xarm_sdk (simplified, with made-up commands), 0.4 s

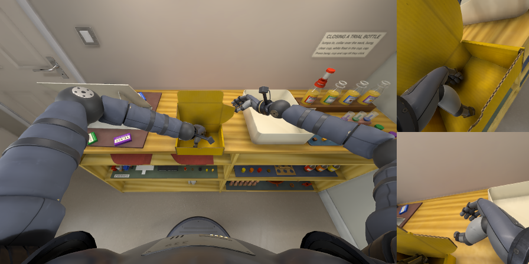R 664 -184 990, 18 77 -62, 97 -22 1, 43, tips 15 18 125, 21 76 126, 4 76 126, -13 77 121, -27 79 109. L 541 -5 856, 0 0 -100, -91 41 0, 78, tips 15 0 124, 21 -95 125, 4 -91 124, -12 -94 122, -28 -95 107. Base. Head 0 52. Camera 121 1 1461, 62 0 -78, 0 -100 0
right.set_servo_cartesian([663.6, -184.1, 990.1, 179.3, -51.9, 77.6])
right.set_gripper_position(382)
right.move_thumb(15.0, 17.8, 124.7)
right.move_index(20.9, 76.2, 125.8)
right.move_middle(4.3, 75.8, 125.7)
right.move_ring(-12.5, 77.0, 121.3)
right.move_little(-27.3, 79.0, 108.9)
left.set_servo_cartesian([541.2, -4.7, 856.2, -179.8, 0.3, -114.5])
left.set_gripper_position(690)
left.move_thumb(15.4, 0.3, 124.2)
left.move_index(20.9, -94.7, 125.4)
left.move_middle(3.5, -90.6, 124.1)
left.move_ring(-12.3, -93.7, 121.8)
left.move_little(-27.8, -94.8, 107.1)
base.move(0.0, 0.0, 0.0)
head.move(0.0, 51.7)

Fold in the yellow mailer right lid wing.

right.set_servo_cartesian([636.8, -177.1, 983.6, 174.2, -51.9, 83.0])
right.set_gripper_position(384)
right.move_index(20.9, 76.3, 125.8)
right.move_middle(4.2, 76.4, 125.8)
right.move_ring(-12.6, 76.8, 121.2)
right.move_little(-27.4, 79.0, 108.8)
left.set_servo_cartesian([538.9, -2.5, 842.1, -181.6, 0.3, -114.6])
left.set_gripper_position(670)
left.move_thumb(15.4, -1.8, 124.4)
left.move_index(20.9, -92.6, 125.9)
left.move_middle(3.7, -92.6, 125.1)
left.move_ring(-12.2, -93.9, 121.8)
left.move_little(-27.8, -95.2, 107.2)
base.move(-0.1, 0.0, 0.0)
head.move(0.1, 51.6)
